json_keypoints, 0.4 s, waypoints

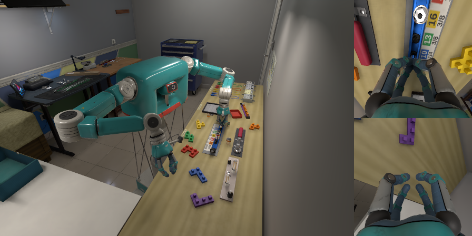R 423 -404 168, 45 -13 -88, 20 -95 24, 22, tips 0 -18 123, 17 0 123, 0 17 123, -18 0 123. L 376 213 58, 0 0 -100, -39 -92 0, 2, tips 0 8 122, 9 0 122, 0 -8 122, -9 0 122. Base. Camera 775 -812 745, -51 68 -52, 80 59 -2
{"right": {"points": [369.2, -388.7, 274.5, 419.2, -384.4, 163.5, 427.4, -424.0, 173.4], "thumb": [0.0, -17.6, 123.0], "index": [17.3, 0.0, 123.1], "middle": [0.0, 17.5, 123.4], "ring": [-18.0, 0.0, 123.4]}, "left": {"points": [375.6, 213.6, 177.9, 371.9, 203.1, 57.9, 380.5, 223.7, 57.9], "thumb": [0.0, 7.6, 121.7], "index": [8.8, 0.0, 122.2], "middle": [0.0, -8.1, 121.8], "ring": [-9.0, 0.0, 122.2]}, "base": [0.0, 0.0, 0.000]}

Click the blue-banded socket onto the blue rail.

{"right": {"points": [370.8, -389.8, 274.6, 420.3, -384.9, 163.4, 428.9, -424.3, 173.2], "thumb": [0.0, -17.2, 122.7], "index": [17.4, 0.0, 123.2], "middle": [0.0, 17.4, 123.4], "ring": [-17.9, 0.0, 123.6]}, "left": {"points": [376.0, 213.7, 161.9, 372.2, 204.0, 41.9, 380.1, 222.8, 41.9], "thumb": [0.0, 4.4, 120.1], "index": [1.9, 0.0, 118.7], "middle": [0.0, -2.1, 118.9], "ring": [-2.0, 0.0, 118.7]}, "base": [0.1, 0.0, 0.000]}
